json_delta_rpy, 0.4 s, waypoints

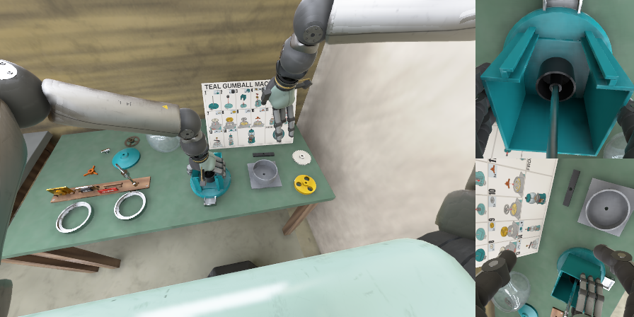R 590 -207 336, 34 2 -94, -91 -25 -34, 78, tips 0 -49 145, 23 102 129, 0 47 147, -23 102 129. L 531 41 121, 20 -5 -98, 11 99 -3, 115, tips 0 69 145, 23 -65 147, 0 -64 147, -23 -64 147. Base. Camera 126 -13 726, 59 -10 -80, -17 -99 0

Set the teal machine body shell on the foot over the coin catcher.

{"right": {"position": {"x": -0.2, "y": 0.0, "z": 0.2}, "thumb": {"thumb_x": 0.0, "thumb_y": 0.1, "thumb_z": -0.1}, "index": {"index_x": 0.0, "index_y": 0.0, "index_z": -0.4}, "middle": {"middle_x": 0.0, "middle_y": 0.4, "middle_z": 0.0}, "ring": {"ring_x": 0.0, "ring_y": 0.0, "ring_z": -0.4}}, "left": {"position": {"x": -0.2, "y": -1.1, "z": 2.8}, "rotation": {"roll": 0.6, "pitch": 0.5, "yaw": 0.0}, "grip": 0.93, "thumb": {"thumb_x": 0.0, "thumb_y": 1.0, "thumb_z": 0.0}, "index": {"index_x": 0.0, "index_y": -0.5, "index_z": 0.5}, "middle": {"middle_x": 0.0, "middle_y": -0.5, "middle_z": 0.5}, "ring": {"ring_x": 0.0, "ring_y": -0.5, "ring_z": 0.5}}, "base": {"forward": 0.1, "left": 0.0, "turn_left": 0.0}}
